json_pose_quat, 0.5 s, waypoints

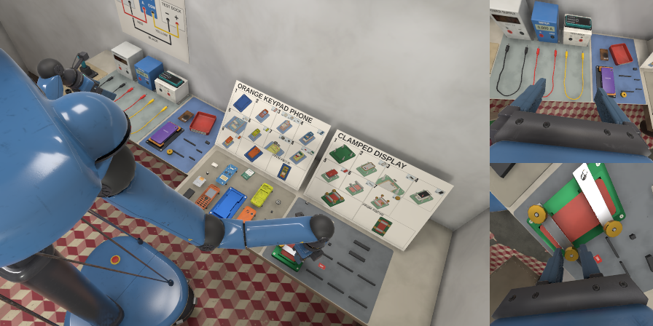R 379 -628 856, 0 0 -100, 90 -43 0, 33. L 452 329 1029, 64 -7 -77, -11 -99 0, 94. Base. Camera -91 -599 1879, 54 27 -80, 54 -84 8
{"right": {"position": [0.379, -0.628, 0.856], "rotation": [0.000, -0.845, -0.534, -0.001], "gripper": 0.033}, "left": {"position": [0.452, 0.329, 1.029], "rotation": [0.020, 0.938, -0.051, 0.342], "gripper": 0.094}, "base": [0.000, 0.000, 0.000]}

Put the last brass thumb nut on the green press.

{"right": {"position": [0.379, -0.625, 0.868], "rotation": [0.001, -0.842, -0.540, 0.000], "gripper": 0.034}}
